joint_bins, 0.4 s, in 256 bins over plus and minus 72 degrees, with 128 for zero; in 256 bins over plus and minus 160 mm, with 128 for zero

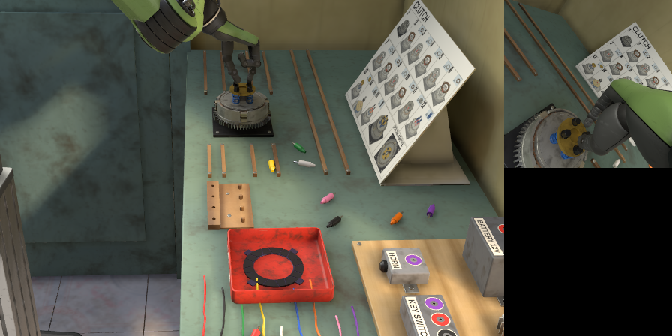R joints -8 42 93 -82 71, 366 -523 122, -17 -13 -98, 39 -92 6, 6, tips 14 32 124, 16 62 126, 6 44 73, -10 40 65. Torso joints 918. Base. Camera -1148 -604 814, 85 3 -53, 5 -100 3

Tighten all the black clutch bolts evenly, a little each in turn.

97 144 141 180 86 15 128 128 128 128 128 128 128 128 128 128 128 128 128 128 128 128
